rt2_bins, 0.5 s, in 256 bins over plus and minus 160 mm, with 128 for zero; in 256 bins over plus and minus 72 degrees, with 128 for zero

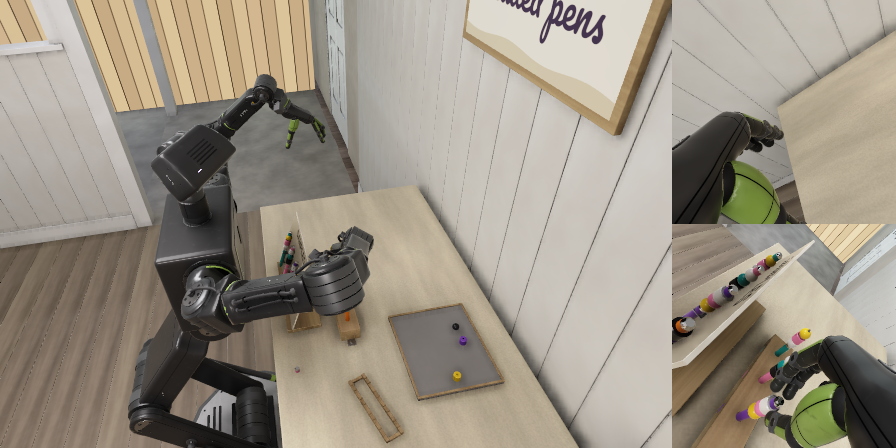R 359 -13 156, 0 0 -100, -9 100 0, 18, tips 16 31 124, 24 63 126, 6 64 125, -10 40 62, -22 40 56. L 338 431 348, 0 0 -100, -99 -10 0, 96, tips 15 12 123, 21 -106 124, 4 -106 125, -13 -107 122, -28 -104 102. Base. Camera 205 -893 1035, 13 78 -62, 98 -20 -5

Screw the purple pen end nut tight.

0 129 129 128 128 128 226 199 128 129 128 128 128 128 128 128 128 128 128 130 128 128 129 129 129 128 128 128 128 0 128 128 128 128 128 128 128 128 128 128 128 128 128 128 128 128 128 128
